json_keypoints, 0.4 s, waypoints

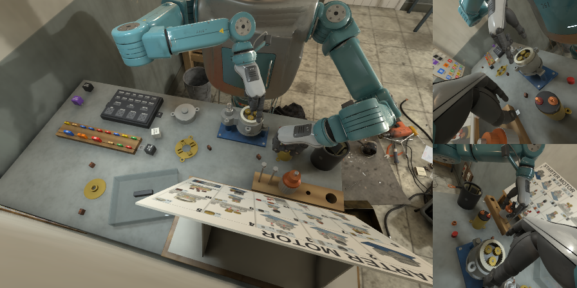R 388 59 155, -1 2 -100, 87 50 0, 68, tips 15 -10 123, 15 101 125, 6 43 75. L 513 177 134, 0 0 -100, 2 100 0, 14, tips 15 -26 124, 15 -68 125, 7 -43 74. Base. Camera 847 83 668, -49 -16 -85, -26 97 -4
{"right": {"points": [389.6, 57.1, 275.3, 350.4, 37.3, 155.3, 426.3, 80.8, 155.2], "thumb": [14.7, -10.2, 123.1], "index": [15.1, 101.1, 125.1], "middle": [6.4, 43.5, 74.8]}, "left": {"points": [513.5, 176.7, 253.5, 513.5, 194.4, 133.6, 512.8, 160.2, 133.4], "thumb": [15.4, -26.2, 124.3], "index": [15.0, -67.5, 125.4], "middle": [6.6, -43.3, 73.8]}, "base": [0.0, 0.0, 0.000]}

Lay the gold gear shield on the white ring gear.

{"right": {"points": [428.8, 5.4, 284.1, 402.5, -8.6, 164.1, 454.1, 21.0, 164.1], "thumb": [15.8, 13.9, 109.0], "index": [15.1, 90.1, 125.1], "middle": [6.6, 43.3, 74.7]}, "left": {"points": [512.9, 176.4, 253.7, 512.8, 193.8, 133.8, 512.2, 160.2, 133.6], "thumb": [15.5, -26.0, 124.3], "index": [15.8, -66.7, 125.4], "middle": [5.7, -43.5, 73.2]}, "base": [-0.2, 0.1, 0.000]}
